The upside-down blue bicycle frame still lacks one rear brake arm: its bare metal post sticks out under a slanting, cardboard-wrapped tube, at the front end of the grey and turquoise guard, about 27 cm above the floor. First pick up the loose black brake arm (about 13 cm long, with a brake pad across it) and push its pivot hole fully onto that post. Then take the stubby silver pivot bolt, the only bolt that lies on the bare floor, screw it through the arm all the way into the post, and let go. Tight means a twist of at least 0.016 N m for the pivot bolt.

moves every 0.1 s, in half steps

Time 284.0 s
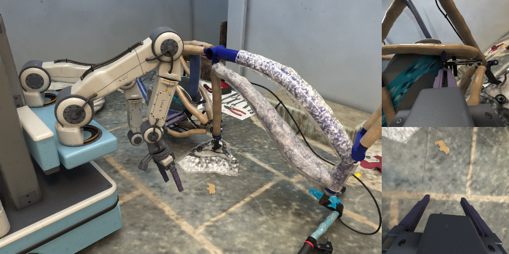C529 R483692483526596508563489423080e481559482 L491666586587472542550557435009e430610559

L500498500512474486500
L500498500512476486510
L500498500507482490500
hold
L498500501
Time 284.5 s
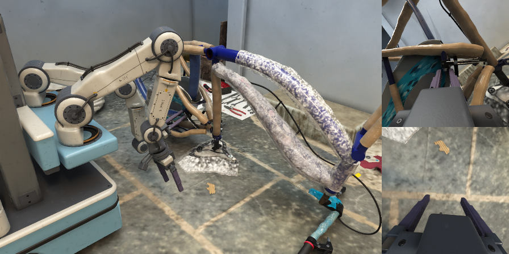C529 R483692483526596508563489423080e481559482 L491666586578463551562556446019e431617551

L500500500498498501500
L499502498489490513500
L498502497476480525496
L498500497466470532500
L495500496463468531500
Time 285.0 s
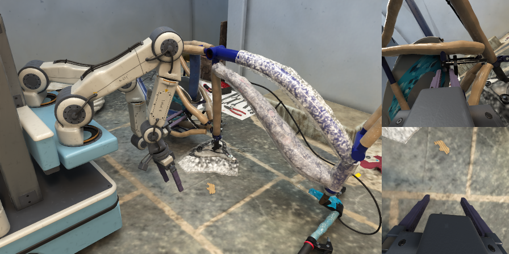C529 R483692483526596508563489423080e481559482 L491666586575481564561557445019e434608545

L495500496474476521500
L496500498487486512500
hold
hold
L500500500
hold
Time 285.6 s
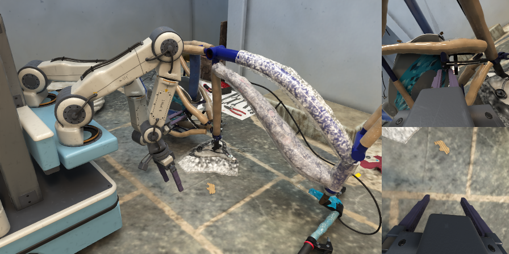C529 R483692483526596508563489423080e481559482 L490667586570493571562557446015e435599539

hold
L494496502
L491494504497500500500
L500492514
L514494522
L523502518500498500497
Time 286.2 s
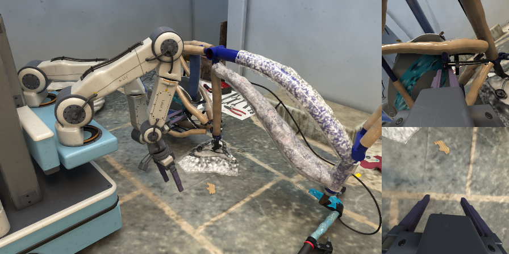C529 R483692483526596508563489423080e481559482 L490666587570494571561556444016e435597541

L520508503
L503510483
R500500500 L485508472
L475500479500500500500
L478492496
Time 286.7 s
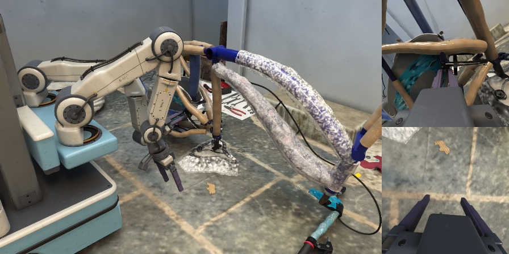C529 R483692483526596508563489423080e481559483 L490667585569493572562556446013e435599539

L497488517
L515490528
L525498521
L522506506
L502508486
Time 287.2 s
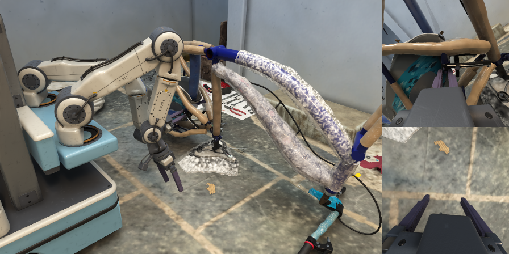C529 R483692483526596508563489423080e481559482 L492666588569493572562557445013e435598541

R500500500 L485508472
L475500479
L479492495
R500500500 L497490517
L515492528
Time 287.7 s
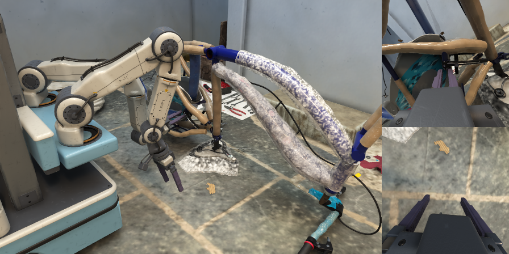C529 R483692483526596508563489423080e482559482 L489666585570494571561557445014e435597539

L525500521
L522506506
R500500500 L502508486
L485508472
L475500479
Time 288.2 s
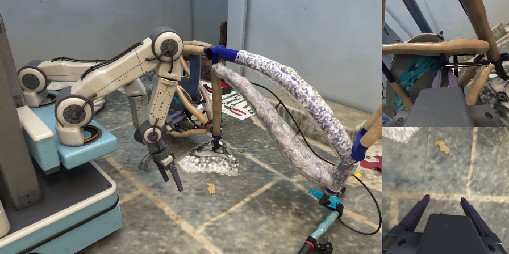C529 R483692483526596508563489423080e481559483 L491667586569493572563556446013e435599539

L479492495
R500500500 L497488517
L515490528
L525498521
R500498500 L521506505
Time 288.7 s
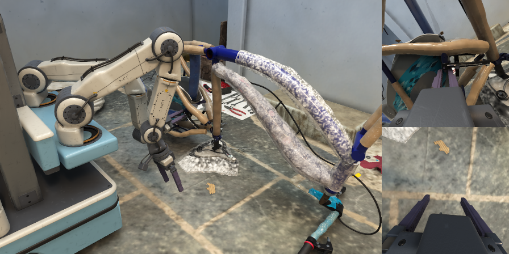C529 R483692483526596508563489423080e482559482 L492666587570494571561557445013e435597541

L501508484
L485508472
R500500500 L476500480
L479492495
L496488515
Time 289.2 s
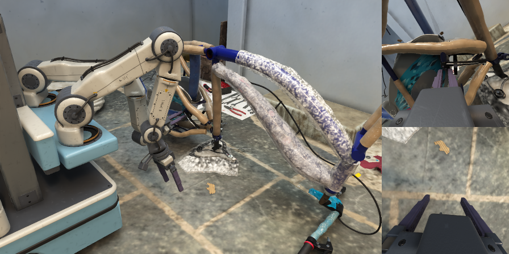C529 R483692483526596508563489423080e481559482 L490666585569493572562556446013e435598538

L514492527
L525498521
L523506508
R500500500 L503510488
L486508473
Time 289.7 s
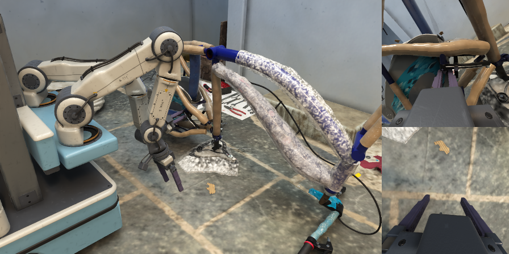C529 R483692483526596508563489423080e481559482 L493666587569493572562556446013e435599540

L475500479
R500500500 L477492492
L496488515
L515492528
L525498521
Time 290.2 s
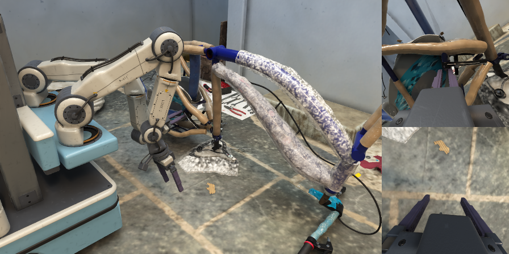C529 R483692483526596508563489423080e482559482 L490666586570494571561557445014e435597540

L522506506
R500500500 L504508485
L486508473
L482504478
R500500500 L487500492
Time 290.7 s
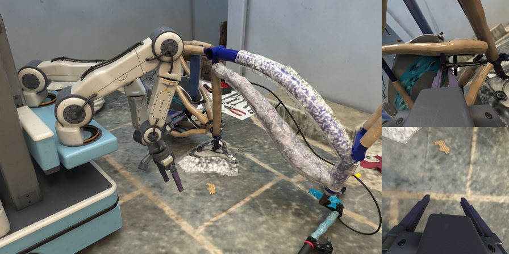C529 R483692483526596508563489423080e482559482 L491666585569493572563556446013e435598538

L496498501
hold
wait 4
R500500500
L498498501
hold
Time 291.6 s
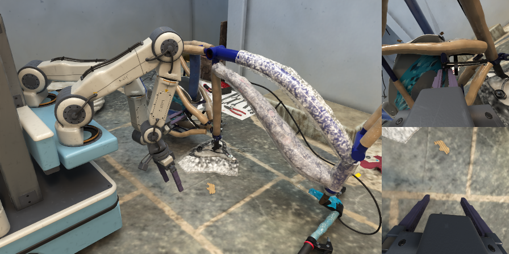C529 R483692483526596508563489423080e482559482 L490666586569493572562557446013e435598539

hold
L500500500
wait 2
L501500502500500500495
L503500500502498499500
L501500502507490495500
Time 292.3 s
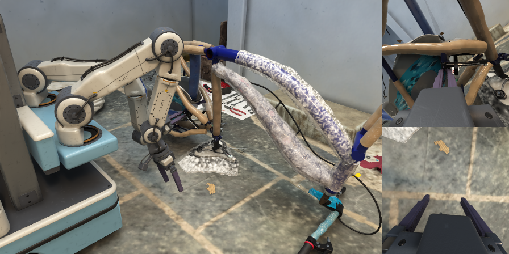C529 R483692483526596508563489423080e482559482 L490666585569493572562557446009e435598539

L501498502510482490497
L500498503512474486500
L500498503511472485497
L500498503513472483497
L500498503512474486500
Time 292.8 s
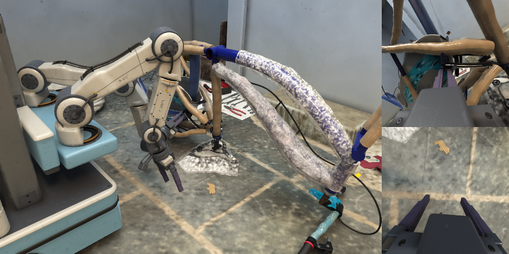C529 R483692483526596508563489423080e482559482 L490666586553480582576553464009e435607533

L498498501509480489500
L498498501504490495500
hold
hold
L498498501500500500510
L498498501500498500509
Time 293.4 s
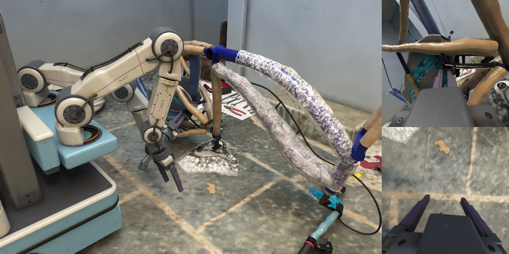C529 R483692483526596508563489423080e482559482 L490666586547476585580552470014e435613532

hold
L502502499500500500500
L493504487501502502503
L484510467501502504500
L473516445501506512517
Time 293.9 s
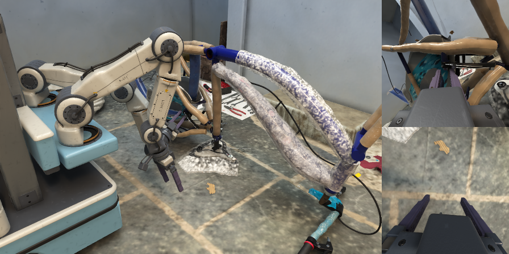C529 R483692483526596508563489423080e482559482 L489667584547476585580553470021e435612531

L468522432502512523500
L466524426502518533517
L465524424502522538500
L468524427503520535511
L472520437503518528500
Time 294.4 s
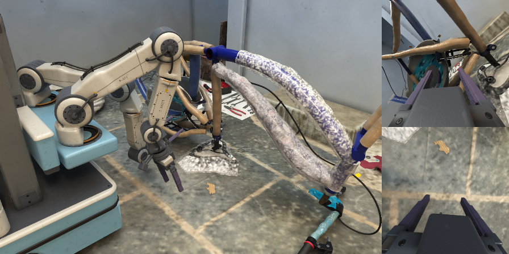C529 R483692483526596508563489423080e482559482 L482671569562487578562569462066e434607520

L480516455504514519500
L488508477
L494504492501502504500
L499500498
hold
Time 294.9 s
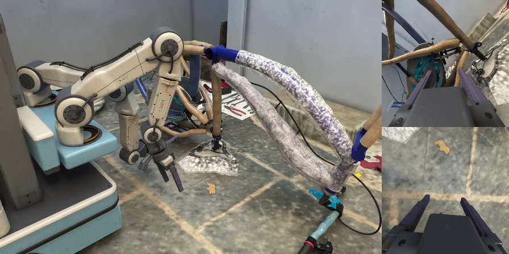C529 R483692483526596508563489423080e482559482 L479673563567492574553574460066e434605516

hold
hold
hold
L502500499
hold
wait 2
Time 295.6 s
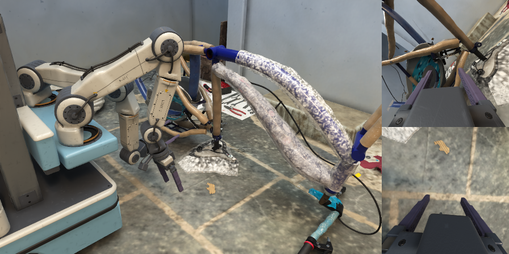C529 R483692483526596508563489423080e482559482 L480674563567492574553574460066e434605516

hold
hold
hold
hold
hold
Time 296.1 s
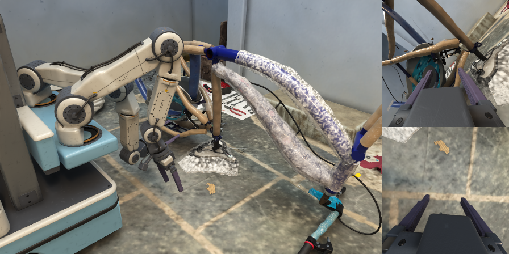C529 R483692483526596508563489423080e482559482 L480674563567492574553574460066e434605516

done
